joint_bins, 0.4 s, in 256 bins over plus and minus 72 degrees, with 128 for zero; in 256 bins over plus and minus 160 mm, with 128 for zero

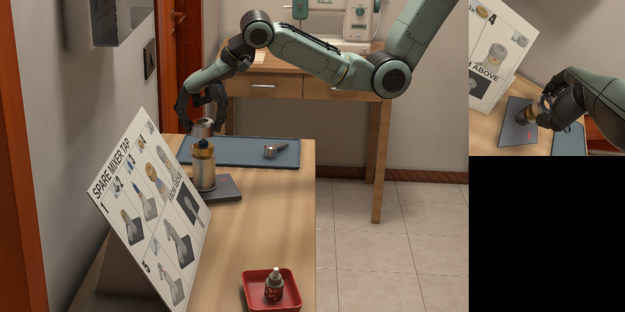R joints -37 23 95 -13 -83 19, 603 355 185, 0 -1 -100, 97 25 0, 47, tips 19 24 149, 31 89 150, 8 90 150, -13 52 68. Torso joints 785. Base. Camera -116 1730 790, 38 -83 -41, -91 -42 0

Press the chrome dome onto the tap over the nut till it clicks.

128 127 126 128 131 129 71 128 128 128 128 128 128 128 128 128 128 128 128 128 128 128 128
